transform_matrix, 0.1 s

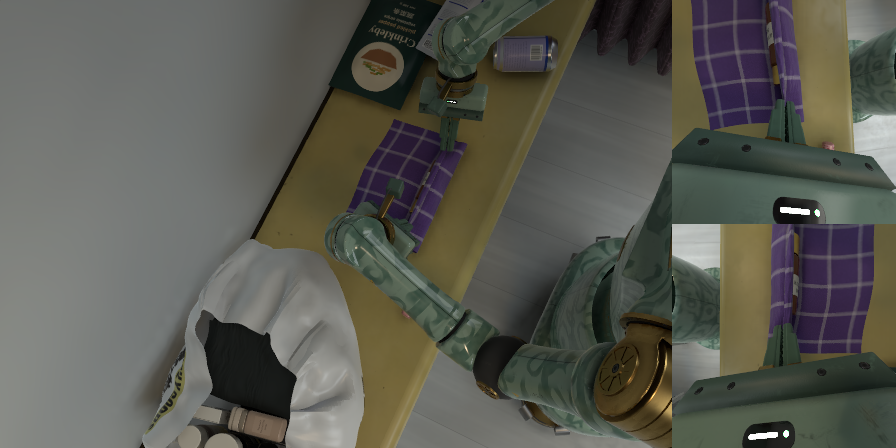R 496 -84 712, -11 47 -88, 96 27 3, 1. L 496 95 711, -10 -46 -88, -96 28 -3, 2. Base. Camera 267 389 1890, 27 -20 -94, -87 -47 -15
right matrix: -0.252 0.962 -0.109 0.496 0.841 0.273 0.466 -0.084 0.478 0.026 -0.878 0.712; gripper: 0.001
left matrix: -0.257 -0.961 -0.104 0.496 -0.844 0.276 -0.459 0.095 0.470 -0.031 -0.882 0.711; gripper: 0.002
base: 0.000 0.000 0.000

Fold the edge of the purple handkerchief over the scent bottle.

right matrix: -0.252 0.962 -0.105 0.510 0.843 0.272 0.464 -0.085 0.475 0.028 -0.879 0.698; gripper: 0.000
left matrix: -0.258 -0.961 -0.097 0.510 -0.846 0.274 -0.457 0.095 0.466 -0.036 -0.884 0.697; gripper: 0.000
